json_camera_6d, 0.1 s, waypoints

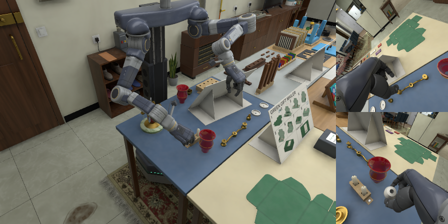R 97 143 1107, 17 55 82, 89 28 -37, 20, tips 15 23 124, 15 71 125, 7 44 64, -10 41 57, -21 41 52. L 331 -99 1106, 4 77 64, -69 -44 57, 12, tips 15 -28 124, 15 -66 125, 6 -43 74, -10 -40 66, -21 -39 60. Base. Camera 917, 0 -78 -63
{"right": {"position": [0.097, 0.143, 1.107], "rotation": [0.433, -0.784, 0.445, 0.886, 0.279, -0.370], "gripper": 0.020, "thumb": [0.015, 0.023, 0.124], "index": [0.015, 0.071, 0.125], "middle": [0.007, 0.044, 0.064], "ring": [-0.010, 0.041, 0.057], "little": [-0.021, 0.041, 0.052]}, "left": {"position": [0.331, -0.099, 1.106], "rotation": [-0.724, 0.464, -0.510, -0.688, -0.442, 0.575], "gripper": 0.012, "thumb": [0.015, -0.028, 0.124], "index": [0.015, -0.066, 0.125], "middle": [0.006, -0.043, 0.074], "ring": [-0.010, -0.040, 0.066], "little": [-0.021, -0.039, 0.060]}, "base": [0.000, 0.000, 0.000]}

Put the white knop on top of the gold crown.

{"right": {"position": [0.052, 0.078, 1.125], "rotation": [0.168, -0.844, 0.509, 0.984, 0.109, -0.144], "gripper": 0.005, "thumb": [0.016, 0.038, 0.121], "index": [0.016, 0.058, 0.122], "middle": [0.007, 0.045, 0.063], "ring": [-0.011, 0.043, 0.056], "little": [-0.021, 0.041, 0.052]}, "left": {"position": [0.331, -0.099, 1.106], "rotation": [-0.724, 0.464, -0.511, -0.688, -0.438, 0.578], "gripper": 0.012, "thumb": [0.016, -0.027, 0.124], "index": [0.016, -0.066, 0.125], "middle": [0.006, -0.044, 0.074], "ring": [-0.010, -0.040, 0.066], "little": [-0.022, -0.039, 0.059]}, "base": [0.000, 0.000, 0.000]}
